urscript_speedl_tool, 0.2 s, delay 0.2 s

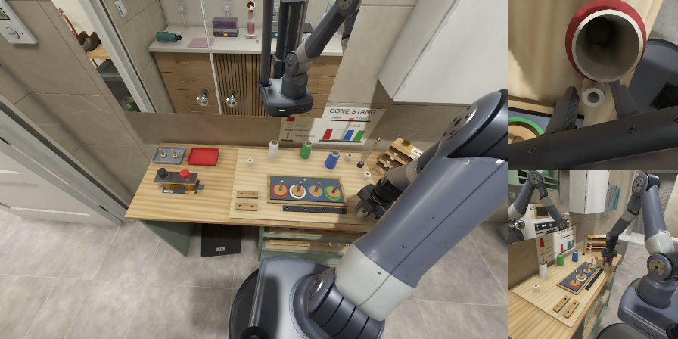R 418 683 304, -1 100 0, 45 0 -89, 40. Base. Camera 718, 0 80 60, 100 0 0

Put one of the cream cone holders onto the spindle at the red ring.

speedl(in_tool([0.000, 0.000, 0.000, 0.00, 0.00, 0.00]), a=5)
rq_move(162)
set_base([0.000, 0.000, 0.00])
